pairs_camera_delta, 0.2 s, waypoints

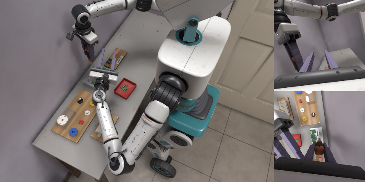R -244 -188 1173, -4 51 86, -72 -61 33, 33. L -140 -192 1145, 11 -87 48, 98 18 11, 47. Base. Camera 1887, -1 -53 -85

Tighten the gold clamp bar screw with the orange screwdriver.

R: position x=+1 y=+4 z=+4 rotation rx=+0.8 ry=-7.5 rz=-12.6 grip=-32 | L: position x=+0 y=+0 z=+0
